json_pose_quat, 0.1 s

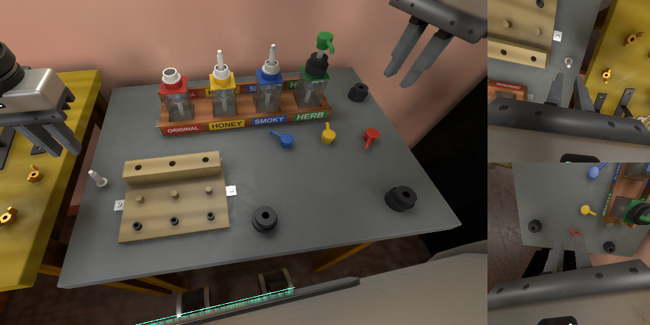R 350 -300 1012, 0 0 -100, 95 30 0, 19. L 381 224 928, 0 1 -100, 6 100 1, 19. Base. Head -11 56. Camera 110 -14 1210, 55 -11 -83, -20 -98 0
{"right": {"position": [0.350, -0.300, 1.012], "rotation": [0.001, 0.590, 0.807, 0.001], "gripper": 0.019}, "left": {"position": [0.381, 0.224, 0.928], "rotation": [0.001, -0.029, -1.000, -0.003], "gripper": 0.019}, "base": [0.000, 0.000, 0.000], "head": [-0.199, 0.979]}

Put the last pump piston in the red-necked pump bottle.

{"right": {"position": [0.350, -0.299, 1.012]}, "left": {"position": [0.381, 0.224, 0.893], "rotation": [-0.001, -0.029, -1.000, -0.002]}}
